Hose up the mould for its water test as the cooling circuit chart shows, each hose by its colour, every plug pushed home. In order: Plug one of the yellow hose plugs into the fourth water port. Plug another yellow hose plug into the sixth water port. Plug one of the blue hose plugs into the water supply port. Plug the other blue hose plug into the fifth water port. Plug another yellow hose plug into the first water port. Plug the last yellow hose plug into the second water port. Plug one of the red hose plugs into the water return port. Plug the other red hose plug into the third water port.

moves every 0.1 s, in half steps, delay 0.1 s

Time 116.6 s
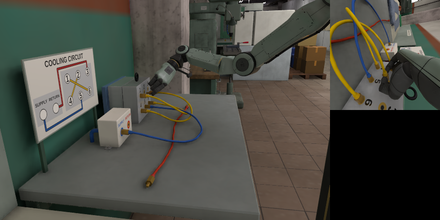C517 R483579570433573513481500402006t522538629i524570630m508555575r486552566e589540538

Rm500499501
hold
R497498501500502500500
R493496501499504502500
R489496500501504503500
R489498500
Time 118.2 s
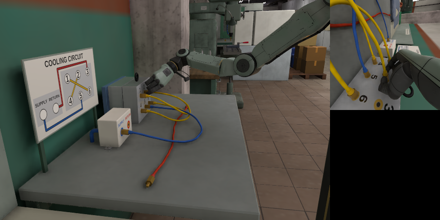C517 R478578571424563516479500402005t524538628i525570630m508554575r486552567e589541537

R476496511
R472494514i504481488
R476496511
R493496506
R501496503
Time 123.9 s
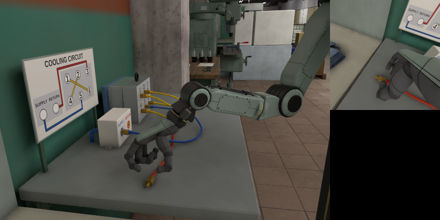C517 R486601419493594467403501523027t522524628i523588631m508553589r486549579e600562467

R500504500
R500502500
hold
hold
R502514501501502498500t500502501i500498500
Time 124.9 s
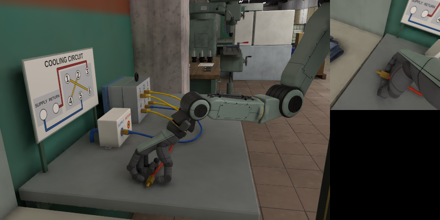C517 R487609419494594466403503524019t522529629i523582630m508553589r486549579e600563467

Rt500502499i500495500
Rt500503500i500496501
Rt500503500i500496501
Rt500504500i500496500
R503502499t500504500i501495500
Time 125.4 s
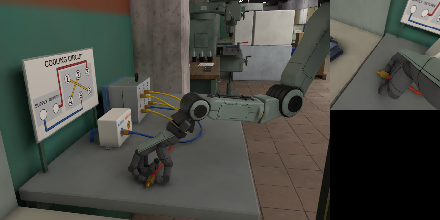C517 R487609419494594466403503524012t522533629i524576630m508553589r486549579e600563468

Rt500504500i501495500
Rt500499500i500500501
R500500500t501506497i501494497m500500499r500500499
Rt501514494i502488493m500499496r500500496
Rt502520490i503483489
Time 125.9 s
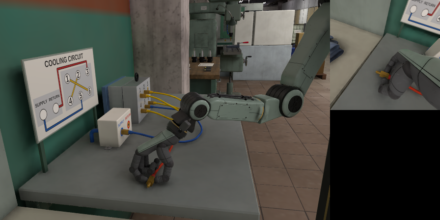C517 R487609419495594466403503524007t522536628i524572630m508553589r486549579e600563468

Rt502516492i503485491m500500496r500500496
Rt502513494i502488495m500500496r500500497
Rt502509496i501493499m500500496r500500497
R500492500t502509497i501494500m500500496r500501497
R501484503t502509496m500500496r500501497
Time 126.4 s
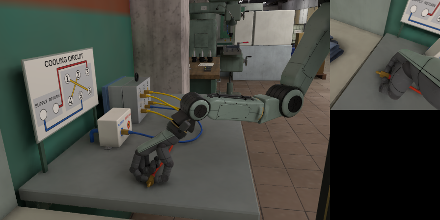C517 R487609419495594466403503524005t522537628i525570629m508552583r486549573e600563468

R499470508500502500500i501493497m500500496r500501497
R499458513
R499448523501510498500m500501497r500501497
R499444537501520498500
R499450552499526497500t502511495i502491496m500502499r500501498
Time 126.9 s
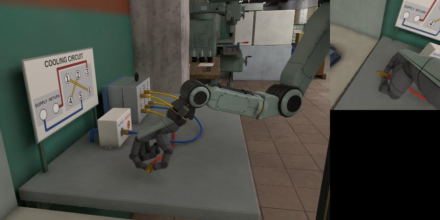C517 R487598423493594466405504530005t522537629i524570630m508553577r486550569e600563468

R499464563500532496500t501513493i502489494r500501499
R499474569500536496500t502516492i503487493m500501500
R498478571500536496500t502517492i503485492
R499482574498536495500t503519491i503484491
R500482572498536495500
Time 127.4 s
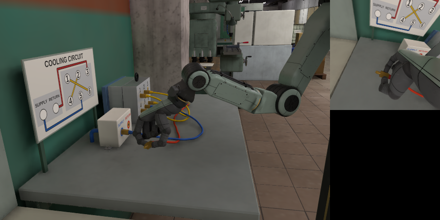C517 R486590442486594468419508558005t522538628i527570630m508554576r486552567e599563470

R500484572500536496500t504521490i501482491
R499486574500536496500
R499486574499536497500
R499486574499536497500
R500486572497536497500
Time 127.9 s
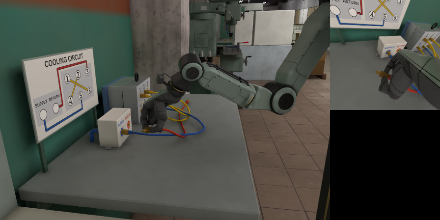C517 R486585462478593472444512582005t522538629i524569630m508554576r486552567e597562474

R498486571497536497500
R498486571497534497500
R500486572497534497500
R499488574497536497500
R497488573498536499500
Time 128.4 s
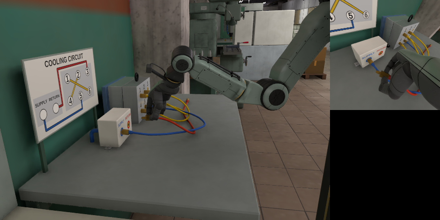C517 R485582483471593477476516596005t522538629i524569630m508554576r486552567e592559478

R493496571498536499500
R488506569496536498500
R481522559496534498500
R472536549498532499500
R470546535498524499500
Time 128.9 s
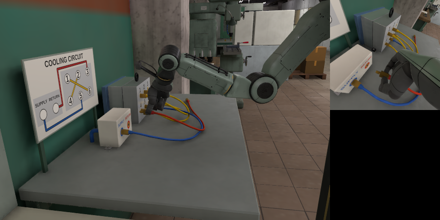C517 R482584501466593484509520597005t522538629i524569630m508554576r486552567e585555483

R469550522498514499500
R472548510500508500500
R476540505
R484528502
R491518501
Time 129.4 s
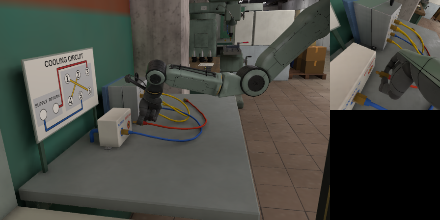C517 R474596506465593487520521596005t522538629i524569630m508554576r486552567e578548485

R494508499i503483491
R497502501t503517492i502487494m500500499
Rt503512494i501491496m500500498r500501499
R500500500t503510495i500492497
Ri501493497
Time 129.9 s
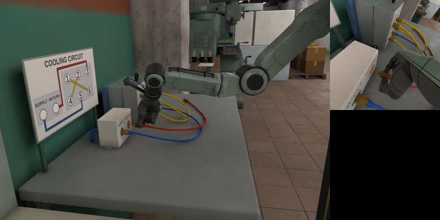C517 R473599507465593487520521596005t522538629i524569630m508554575r486552567e577547485

Rm500500501
hold
R495498502499502497500
R489498506499506493500
R486496507t503511495i502491496r500499501
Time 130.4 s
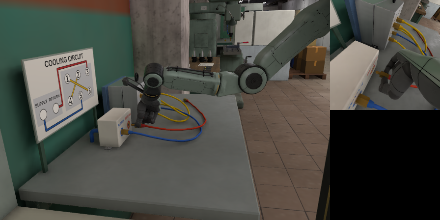C517 R472599507466593487521521595005t522538629i524570631m508554575r486552566e576546485

R488498503499502497500t503512495
R490498502t502511495i501492496
R490498502
R490498502
R490498502
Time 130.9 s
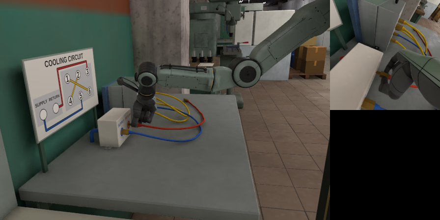C517 R468599508468594487523521595005t522538629i524570631m508554575r486552567e570540486

R491498501i502491496
R489498500t503513495i502489495
R487498501t504515494i503487494
R483498499t504517492i503485492
R482498497t504518491i503483491
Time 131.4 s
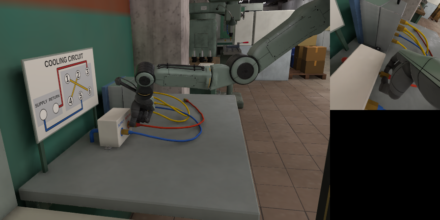C517 R466599508468594487523521595005t522539628i525570631m508554575r486552567e568538486

R478494495t505520490i503481489
R472494494i503481489
R467494495t504519491
R470496494
R468492493
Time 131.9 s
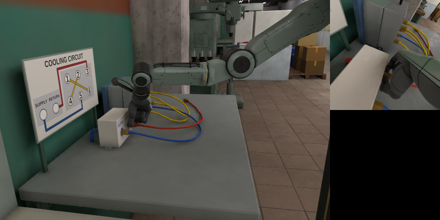C517 R464599508468594488524521595003t519541627i524571631m508554575r486552567e564532486

R480494496
R496494498
R503496499
hold
hold
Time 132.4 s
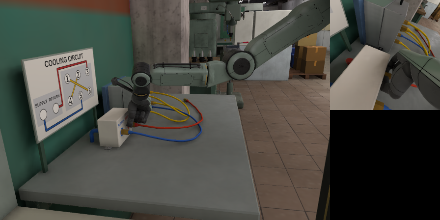C517 R463599508467594487524521595002t519541627i524572631m508554575r486552567e565534486

R501498498t504515492i504481489
R503498499t502507497i502491496
R503498497t499500500i500499500
R505498498t500499500i500501500
R506494496
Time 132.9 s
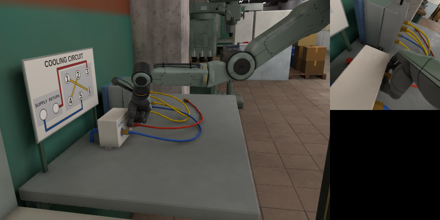C517 R463599508467594487523521595004t519540627i524573632m508554575r486552567e565534486

R508488497t500499499i500500499
R510480498t500498500i500500499
R512468497t500494501i499504498m500499502r500499502
R517454496t502491501i499509498m500499507r500498506
R520442498501498498500t502490500i499511498r500497508
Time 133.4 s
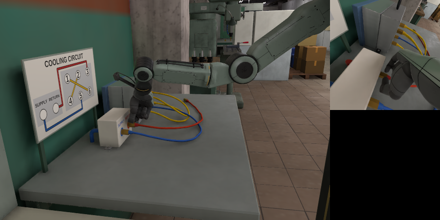C517 R466593507467594487523521595010t519536628i523577631m508554576r486551568e567537485

R525430507501490494500t502489502i499510500m500500507r500498508
R529422519499482491500t501493501i499505500m499500507r500499506
R531432535499474487500m499500506r500500504
R530444546501468483500m500499505
R525456554502468481500
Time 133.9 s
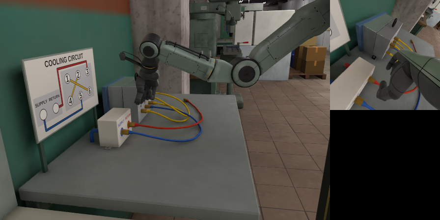C517 R473575511475595484512520597027t522524629i522588630m508553587r486548578e570541488

R521466557502468481500r500500501
R522470560503468482500
R524472560505468483500
R524476560506466485500
R523480562506466485500
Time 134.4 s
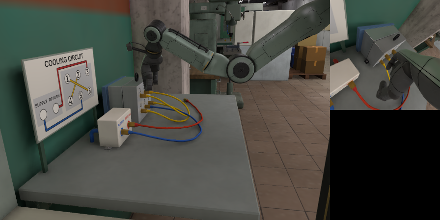C517 R482565528499598482481517597027t522524629i522588630m508552590r486548580e570539497

R525484563509468484500
R525486563509468484500
R526492561510468487500
R526496561510468487500
R526500561512468488500
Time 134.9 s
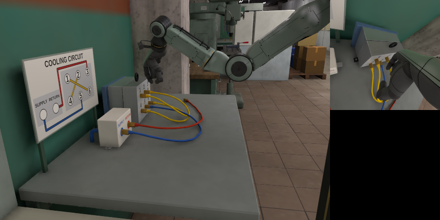C517 R489561544516598492456515589027t522524629i522588630m508552590r486548580e571539506

R527504559512468488500
R527508559514468488500
R529510560515468489500
R529512560515466491500
R529514560515466491500
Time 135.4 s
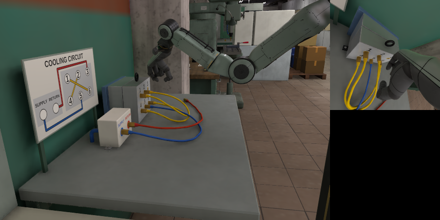C517 R498563564528595513430511570027t522524629i522588630m508552590r486548580e577543512

R529516558515468491500
R528518558516468494500
R528520558515468496500
R530522556517468496500
R530524556517468496500
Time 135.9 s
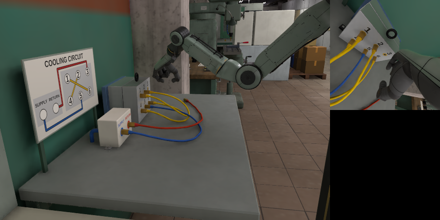C517 R505568582527590535411508546027t522524629i522588630m508552590r486548580e586550517

R530524556517468496500
R530526556518468499500
R530530556517468501500
R532530557517468501500
R532530557517468501500
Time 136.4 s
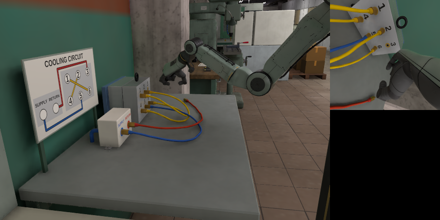C517 R513575598514582556402505517027t522524629i522588630m508552590r486548580e599558520

R532530557516468503500
R532530557518466503500
R532530557517466505500
R531530559517468505500
R532532562515470506500
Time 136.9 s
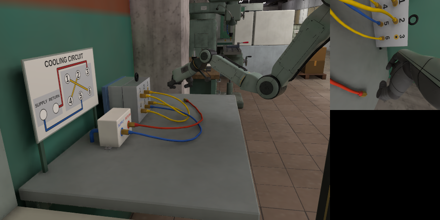C517 R521583615491571570401502486027t522524629i522588630m508552590r486548580e612563523

R532532562513472506500
R530532561511478505500
R527536555507484505500
R519536541504492502500
R513534525502498501500
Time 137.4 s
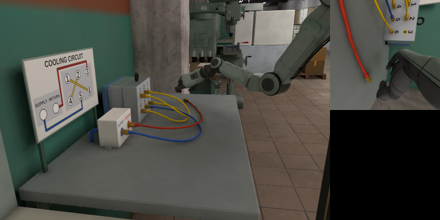C517 R529592631473563573406499466027t522524629i522588630m508552590r486548580e618561531

R506528511
R501520503
R500510500
R500506500
hold
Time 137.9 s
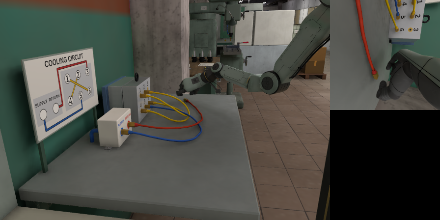C517 R530598634473563573406499465027t522524629i522588630m508552590r486548580e619560533

hold
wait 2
R503518499502494496500t500502500i500499500
R504538500503490493500t500505500i500495500
R504542502502492494500
R502534501501496498500t500504500i500495500
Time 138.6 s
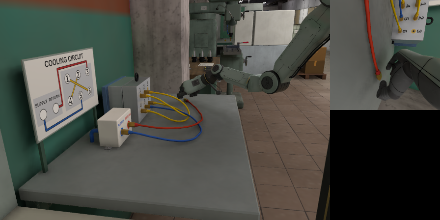C517 R530602634472563572408503462024t522526629i522587630m508552590r486548580e619560534

R502522501t500503500i500495500
R500510500500498500500i500495500
Rt500502500i500495500
Rt500502500i500495500
Rt500503500i500495500
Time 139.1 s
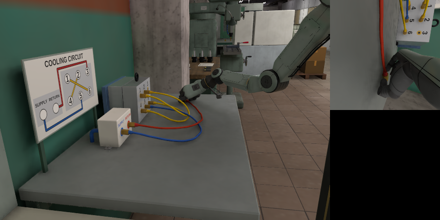C517 R530607634470563572409503459015t522531629i523579630m508552590r486548580e618559535

Rt500504500i500495500
Rt500504500i500495500
Rt500504500i500495500
Rt500503500i500495500
R502502501t501502498i501497498
